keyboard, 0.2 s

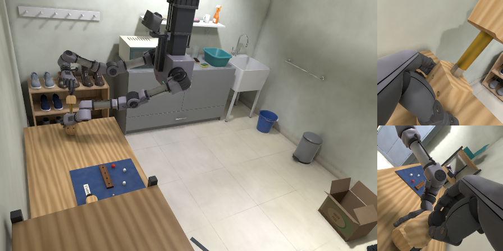R -650 906 1616, 8 92 -38, 58 -35 -73, 27, tips 15 25 124, 22 67 126, 5 66 125, -12 43 56, -28 40 51. L -630 1094 1539, -14 74 66, 98 0 21, 83, tips 15 2 124, 25 -95 125, 5 -97 125, -15 -98 122, -37 -90 109. Base. Camera 1200, 10 54 84, 98 -18 0

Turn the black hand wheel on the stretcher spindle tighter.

R> x15 L> x8 thumb 0 -3 0 index 0 3 0 middle 0 -3 1 ring 0 3 0 little 0 2 0
